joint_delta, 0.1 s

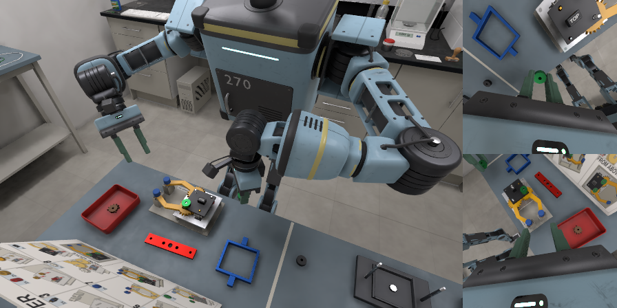R joints 67 54 -43 119 -95 75 -17, 458 -176 157, 21 57 -79, 94 -34 0, 42. L joints 101 36 -87 117 -97 92 32, 407 125 107, 1 0 -100, -75 -66 0, 22. Torso joints 468. Base. Camera 750 276 618, -63 -34 -70, -48 88 1

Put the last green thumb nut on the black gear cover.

L497454504476497508614478 B500500500
